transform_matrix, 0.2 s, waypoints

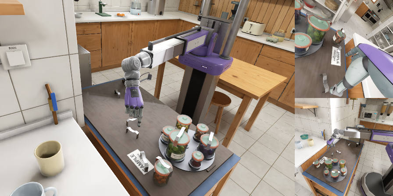R 860 117 154, 0 0 -100, 58 81 0, 64, tips 15 -9 122, 15 103 119, 6 36 87, -8 32 78, -18 32 70. Base. Camera 1367 521 674, -69 -49 -54, -63 77 11
matrix: -0.812 0.584 -0.004 0.860 0.584 0.812 -0.001 0.117 0.003 -0.003 -1.000 0.154; gripper: 0.064; thumb: 0.015 -0.009 0.122; index: 0.015 0.103 0.119; middle: 0.006 0.036 0.087; ring: -0.008 0.032 0.078; little: -0.018 0.032 0.070
base: 0.000 0.000 0.000

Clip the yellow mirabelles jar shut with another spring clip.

matrix: -0.812 0.584 -0.003 0.859 0.584 0.812 0.002 0.115 0.003 0.000 -1.000 0.155; index: 0.015 0.102 0.119; middle: 0.006 0.036 0.086; ring: -0.008 0.031 0.078; little: -0.017 0.032 0.071
base: 0.005 0.009 0.000
